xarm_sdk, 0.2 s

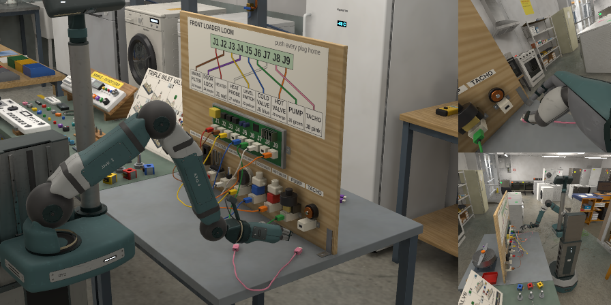R 238 627 100, -32 86 -41, 94 35 1, 18, tips 15 24 124, 15 70 126, 6 43 75. Base. Camera 1576 -660 995, -73 60 -33, 63 77 -1
arm.set_servo_cartesian([238.0, 627.4, 99.7, 178.0, -66.1, 112.5])
arm.set_gripper_position(158)
arm.move_thumb(14.8, 23.7, 124.1)
arm.move_index(15.4, 69.9, 125.6)
arm.move_middle(5.9, 43.2, 74.6)
base.move(0.0, 0.0, 0.0)

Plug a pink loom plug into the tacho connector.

arm.set_servo_cartesian([244.6, 613.3, 72.2, 177.9, -64.9, 112.1])
arm.move_index(15.1, 70.1, 125.6)
arm.move_middle(5.8, 43.2, 74.7)
